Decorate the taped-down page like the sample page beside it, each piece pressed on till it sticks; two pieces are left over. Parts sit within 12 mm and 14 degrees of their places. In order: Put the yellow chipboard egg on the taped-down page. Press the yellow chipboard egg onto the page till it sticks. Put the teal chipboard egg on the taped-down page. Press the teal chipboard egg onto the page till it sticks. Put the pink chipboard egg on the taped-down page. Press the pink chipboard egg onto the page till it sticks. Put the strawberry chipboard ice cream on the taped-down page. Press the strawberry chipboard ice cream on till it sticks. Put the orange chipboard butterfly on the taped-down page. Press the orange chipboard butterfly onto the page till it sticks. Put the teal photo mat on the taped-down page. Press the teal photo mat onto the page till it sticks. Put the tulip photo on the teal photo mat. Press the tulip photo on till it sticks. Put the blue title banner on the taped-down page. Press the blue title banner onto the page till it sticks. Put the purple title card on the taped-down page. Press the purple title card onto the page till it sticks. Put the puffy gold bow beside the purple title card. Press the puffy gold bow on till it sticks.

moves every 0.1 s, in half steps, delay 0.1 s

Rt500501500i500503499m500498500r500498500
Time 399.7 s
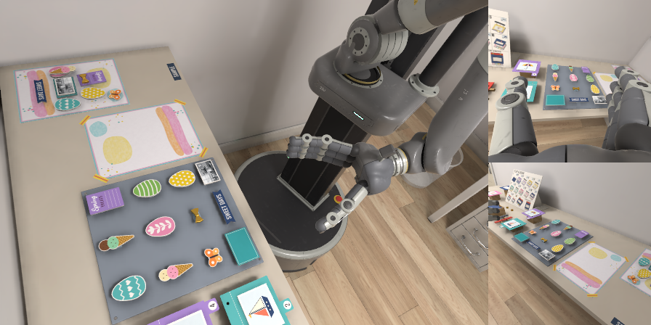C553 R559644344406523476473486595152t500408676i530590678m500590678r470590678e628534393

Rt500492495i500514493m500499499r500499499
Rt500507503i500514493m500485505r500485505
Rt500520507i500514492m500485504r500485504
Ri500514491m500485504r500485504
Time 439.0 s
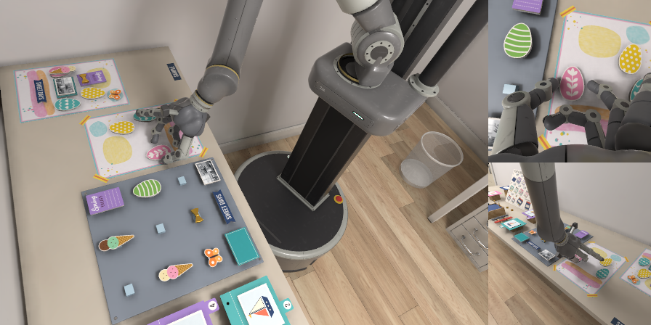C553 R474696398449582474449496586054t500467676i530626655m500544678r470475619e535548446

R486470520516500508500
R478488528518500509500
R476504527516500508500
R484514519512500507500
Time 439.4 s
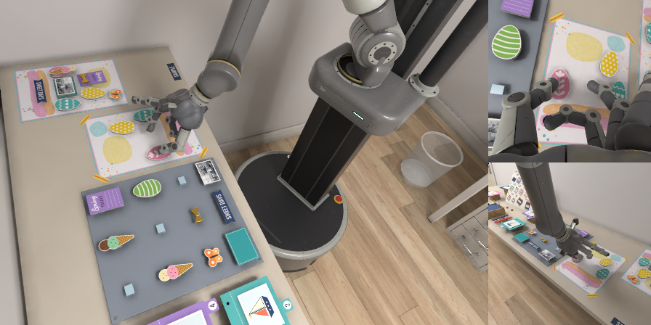C553 R470692404444581483450483585054t500467676i530626655m500544678r470475619e539545438

R494518510507500505500
R499518504
R499512502
Rt500499501
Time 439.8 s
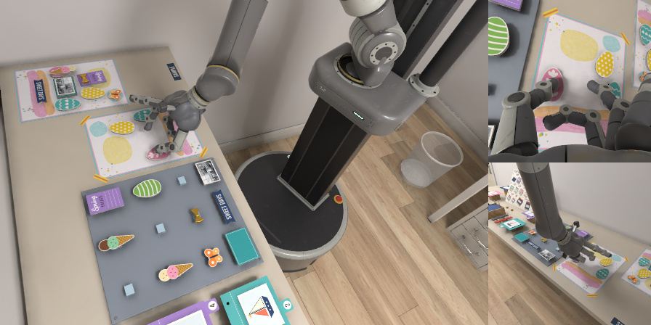C553 R469695405442580485450480584053t500468675i530626655m500544678r470475619e537547437

Rt500498501
Rt500497502
Rt500497501m500490500
hold
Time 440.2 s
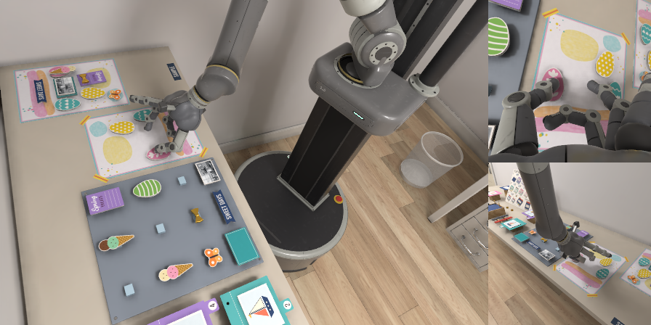C553 R469695405442580484450480584051t500468676i530626655m500543678r470475619e537547437

Rt500497501m500490500
Rt500496502m500490500
Rm500491500
Rt500495502
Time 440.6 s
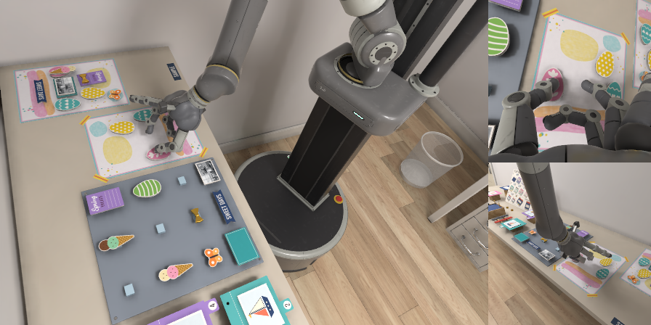C553 R469695405442580484450480584038t500468676i530626655m500530678r470475619e537547437

hold
hold
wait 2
R501482498
R503454493503502499500t500495501
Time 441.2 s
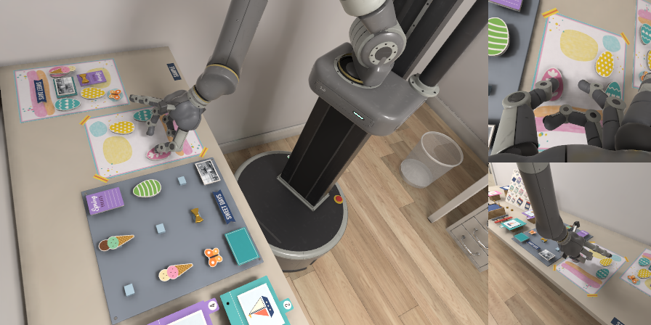C553 R469694405442580485450480584036t500467676i530626655m500526678r470475619e538546437

R509438465499502497500t500499500
R517444436497502497500t500502499
R519468413497504497500t500503499
R523490402497504497500t500503499
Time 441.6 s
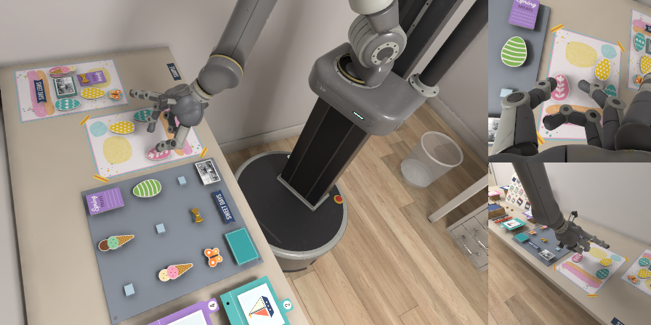C553 R471683395443581484451482585039t500465677i530626655m500526678r470475619e549538427

R525500398496502499500
R524500400496502499500
R523500402497504497500
R524500400495504496500
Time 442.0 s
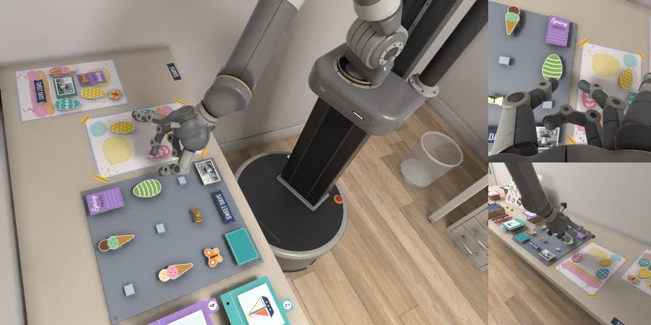C553 R477682373445582483453486587037t500467676i530626655m500526678r470475619e555539410

R525500398495502496500
R523500402496502499500
R524500404496502499500e539516434
R524502411497502497500e536518441
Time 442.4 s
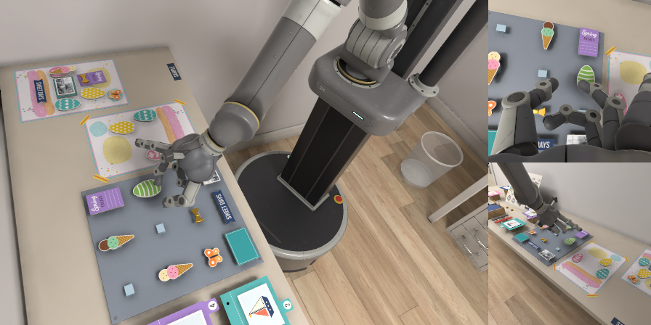C553 R482682351446582482454490588036t500467676i530626655m500526678r470475619e563543394

R520500416496504499500e534520447
R519500417496504499500e506516472
R519500417497502497500e484516492
R520504416495502496500e481522488
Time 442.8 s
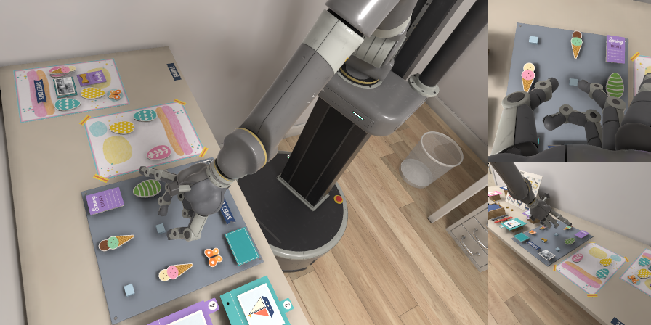C553 R487682332448583481456493590036t500467676i530626655m500526678r470475619e566547386

R521512414494502498500
R519522424496502499500
R513526445496502499500
R506516474
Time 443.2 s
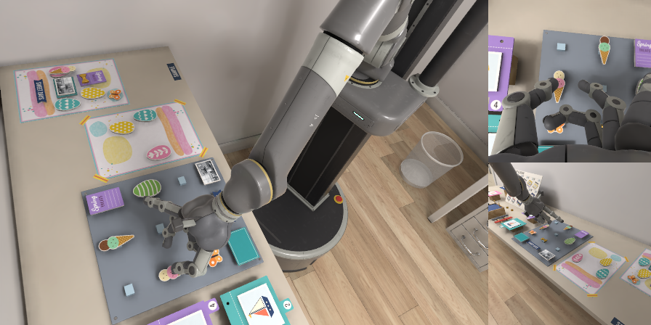C553 R491686314449584480458496591036t500467676i530626655m500526678r470475619e563554381

R503504493498500499500
R500498500
hold
hold
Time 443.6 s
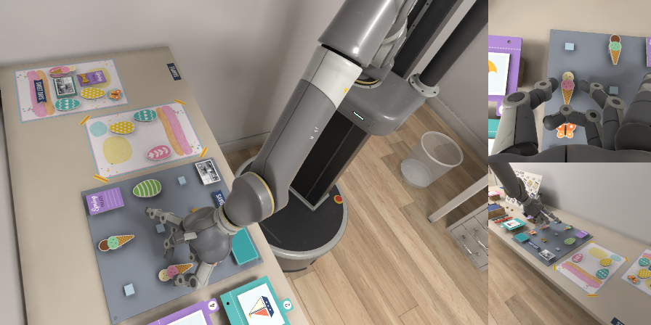C553 R492687313449584479458497591036t500467676i530626655m500526678r470475619e563554380

R500516500
R500530500
R498534499
R498526499
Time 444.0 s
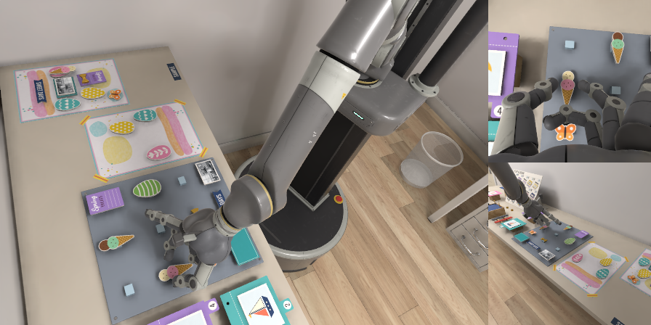C553 R492692312449584479458497591036t500467676i530626655m500526678r470475619e563558377

R499520502
R499516502
R499510502
R498504506
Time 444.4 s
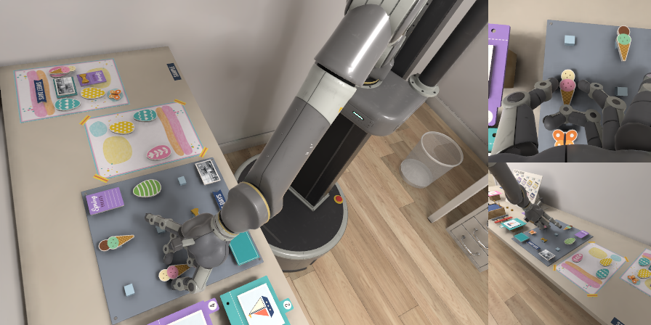C553 R492696313449584479458497591036t500467676i530626655m500526678r470475619e564560375

hold
Rt500501500
Rt500502500
Rt500503500
Rt500502500m500497501
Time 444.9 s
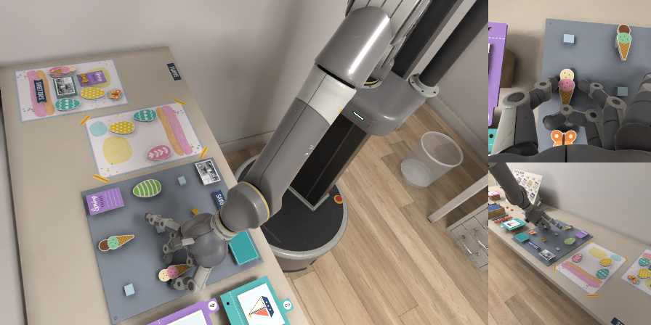C553 R491696313449584479458498591036t500467676i530626655m500526678r470475619e564560375

hold
hold
Rt500502499m500496500
Rt500503499m500496500
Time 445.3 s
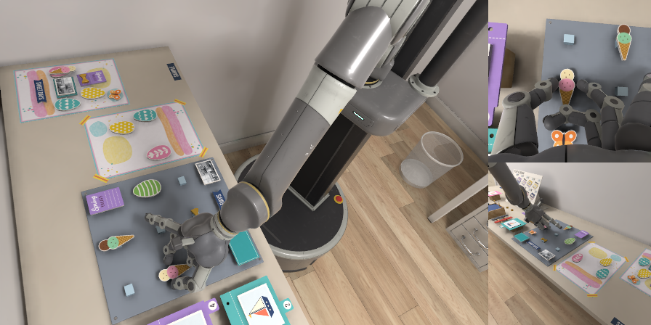C553 R491696313449584479458498591033t500467676i530626655m500523679r470475619e564560375

Rm500496500
Rm500495499
Rm500495499
Rm500495499
Rm500495499
Rm500494498
Rm500493498
Rt500504500
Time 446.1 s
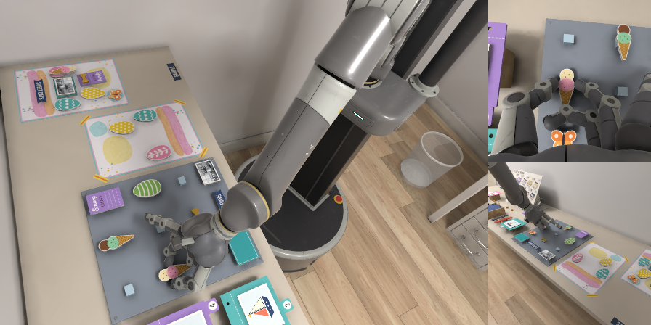C553 R491696313449584479458498591028t500467676i530626655m500518679r470475619e564560375

R500500500
R500494500t500505500
R500486500t500506499
R498474499
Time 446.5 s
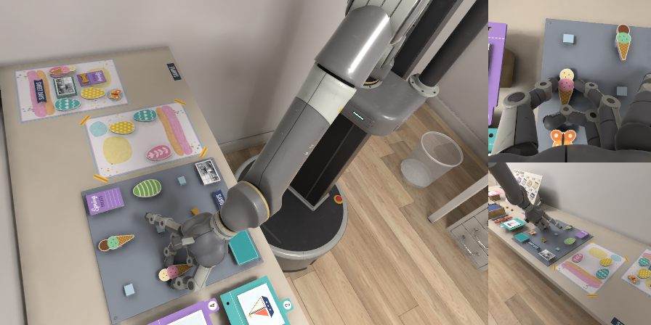C553 R491695313449584479458497591028t500467676i530626655m500518679r470475619e564559376

R498466499
R500476500
hold
R501500498
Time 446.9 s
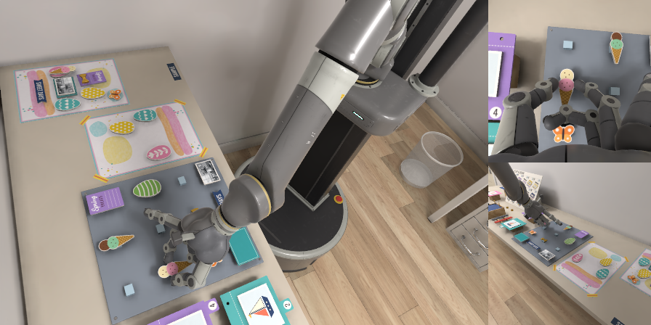C553 R491690314449584479458497591028t500467676i530626655m500518679r470475619e563556379

hold
R499496504
R495480519
R488466542500498500500
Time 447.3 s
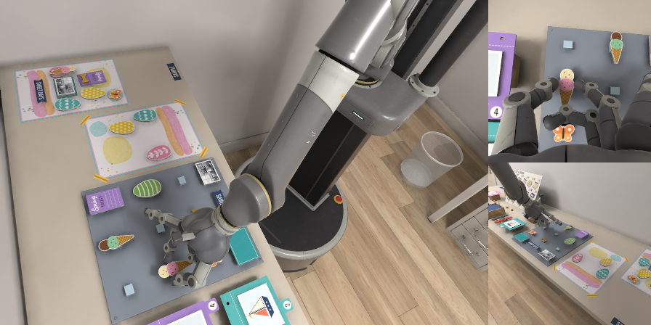C553 R491689314449584479458497591028t500467676i530626655m500518679r470475619e563554380

R481470572500496500500
R475484591500496500500
R477496581500496500500
R484500563
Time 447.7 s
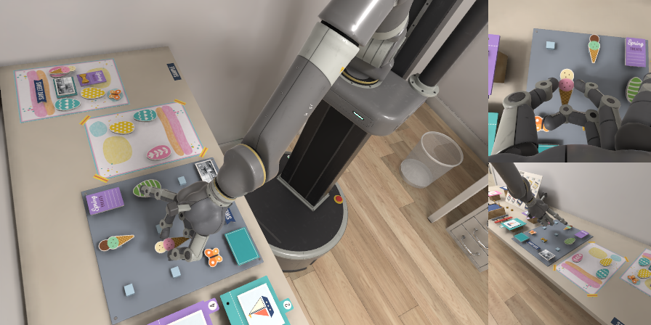C553 R486684330449583477456497590028t500467676i530626655m500518679r470475619e566547386

R487502555501498498500
R483500560e463486550
R479502576500496500500e458484563
R477500586500494500500e454484574
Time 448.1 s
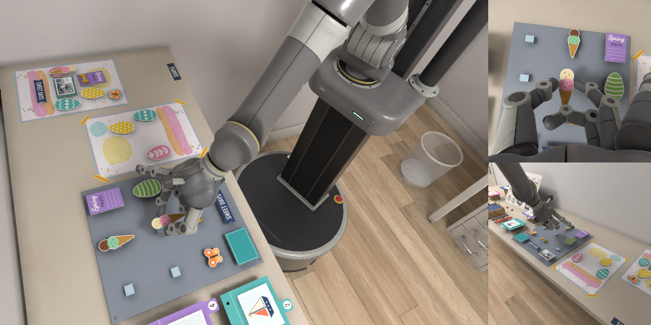C553 R483684343450584477454498589028t500467676i530626655m500518679r470475619e559544396

R475498598500494500500e454484585
R473498603500494500500e459486589
R473500603500494500500e463490589
R473500603500494500500e468494586
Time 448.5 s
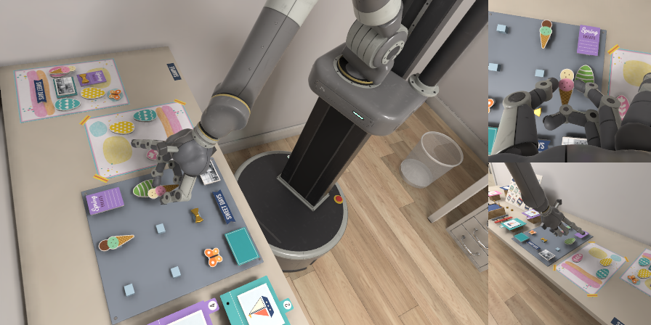C553 R477684365451584475450497587028t500467676i530626655m500518679r470475619e549541415

R472500605500494500500e474496589
R472500605500494500500e478498590
R473510597500494500500e474508589
R476526583
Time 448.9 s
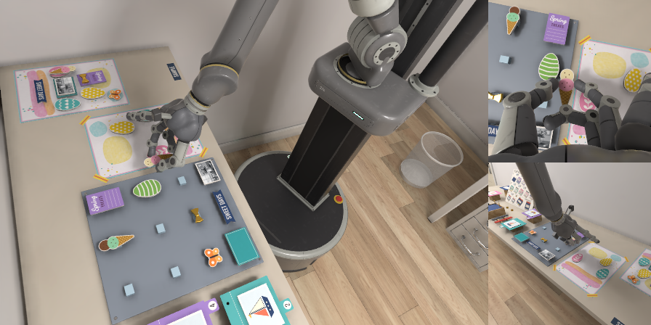C553 R471684388452583473447497585028t500467676i530626655m500518679r470475619e544541435

R484540556500496500500
R494550526
R500546506
R500534500
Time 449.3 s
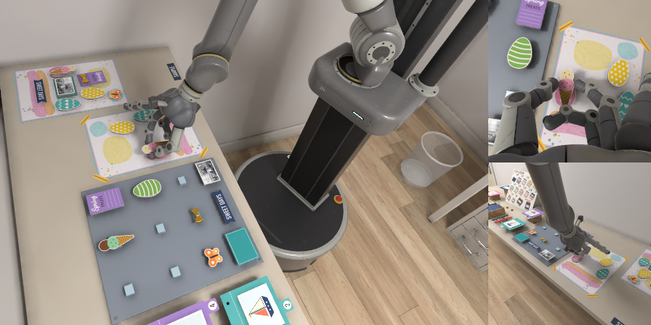C553 R468694398453584472445497583028t500467676i530626655m500518679r470475619e536548442

R500518500
hold
hold
Rt500500499m500503500
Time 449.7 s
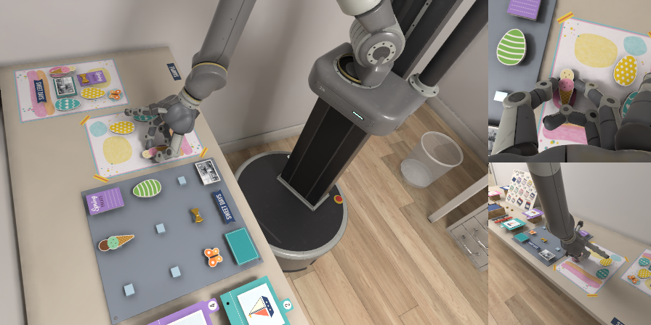C553 R468697398453583472445497583028t500467676i530626655m500518679r470475619e534549442

hold
Rm500503499
Rt500500499m500503499
Rm500504500
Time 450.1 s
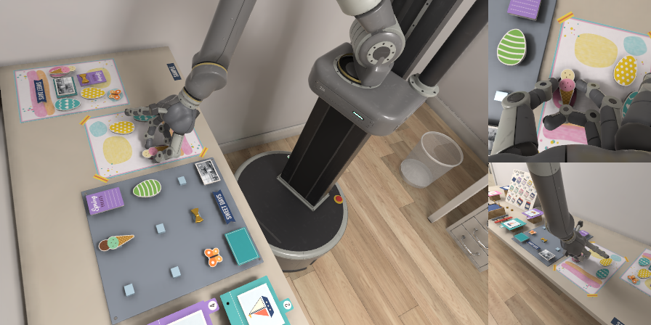C553 R468697398453583472445497583032t500467675i530626655m500522679r470475619e534549442

Rm500503501
Rt500500501m500502500
Rm500502500
Rm500502499
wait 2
R500480500506500502500
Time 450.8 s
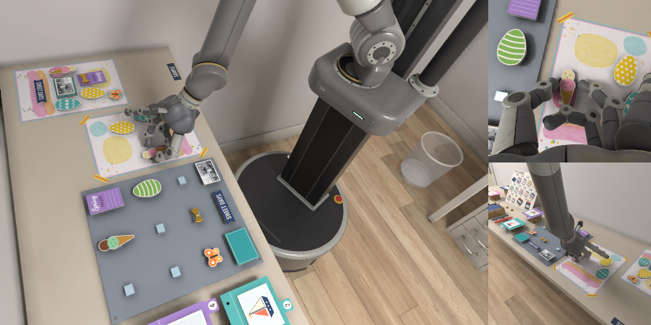C553 R468697398453583472445497583036t500467676i530626655m500526678r470475619e534549442

R500462504510500506500
R495466517515500510500
R490484532517500511500
R490502531513500510500
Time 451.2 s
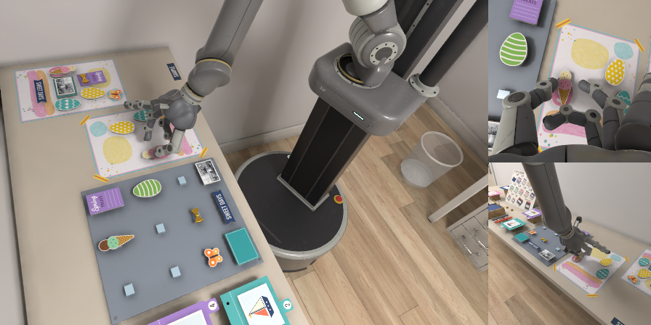C553 R467691401448583479445487583036t500467676i530626655m500527678r470475619e541544433

R494514521510500506500
R498518510
R499516502504502501500
R500512500
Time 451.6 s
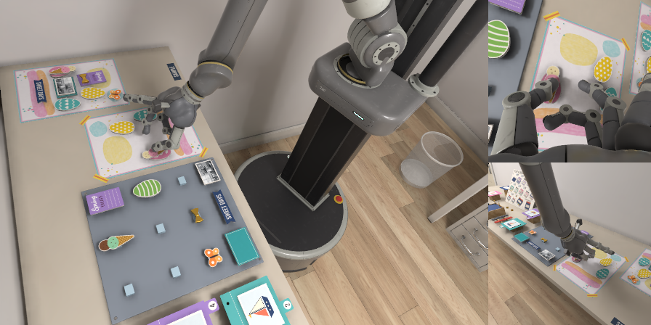C553 R466693405445582484446480582036t500468676i530626655m500527678r470475619e540545429

Rt500499500
Rt500498501
R499510504502500501500t500496501
Rt500495502
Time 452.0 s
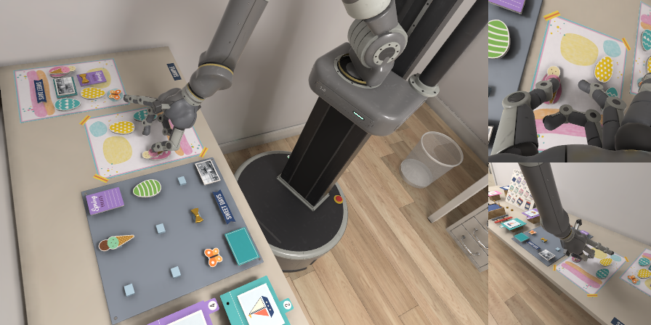C553 R466693404445582484446480582035t500469675i530626655m500527678r470475619e540545429

Rt500495502
Rt500495502m500504500
Rt500495502
hold
